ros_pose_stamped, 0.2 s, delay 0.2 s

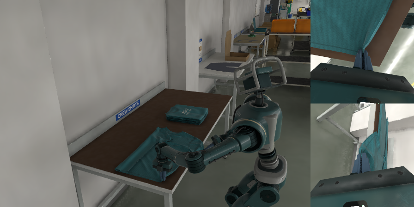R 360 -145 793, 66 60 -45, 33 30 89, 3. L 496 313 824, 0 1 -100, -100 0 0, 4. Base. Camera -93 1490 1829, 43 -82 -37, -89 -45 -5
right_pose: {position: {x: 0.3600, y: -0.1447, z: 0.7934}, orientation: {x: 0.347, y: 0.777, z: 0.481, w: 0.213}}
right_gripper: {position: 0.0028}
left_pose: {position: {x: 0.4964, y: 0.3130, z: 0.8237}, orientation: {x: -0.706, y: 0.708, z: 0.002, w: 0.003}}
left_gripper: {position: 0.0038}
base: {forward: 0.0000, left: 0.0000, turn_left: 0.000}

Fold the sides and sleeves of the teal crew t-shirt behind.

right_pose: {position: {x: 0.3571, y: -0.1457, z: 0.8034}, orientation: {x: 0.366, y: 0.817, z: 0.407, w: 0.180}}
right_gripper: {position: 0.0025}
left_pose: {position: {x: 0.4964, y: 0.3124, z: 0.8254}, orientation: {x: -0.706, y: 0.708, z: 0.002, w: 0.003}}
left_gripper: {position: 0.0030}
